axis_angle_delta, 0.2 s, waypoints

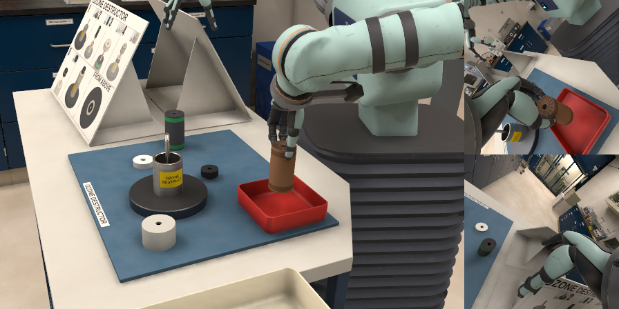R 469 31 1113, 0 0 -100, 100 0 0, 81, tips 13 -10 103, 18 89 104, 3 90 105. L 312 398 993, 0 -1 -100, -15 99 -1, 35, tips 13 -14 104, 18 -62 105, 3 -61 105. Base. Camera 456 1151 1341, -7 -90 -43, -100 6 3

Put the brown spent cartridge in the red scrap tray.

right position: 0.0 0.0 0.0; rotation: -0.08 -0.99 0.09 0.1
left position: -0.1 0.0 -1.1; gripper: 2.0; thumb: 0.2 -2.0 -0.5; index: -0.1 1.4 -0.4; middle: 0.0 0.7 -0.2
base: 0.0 0.0 0.0
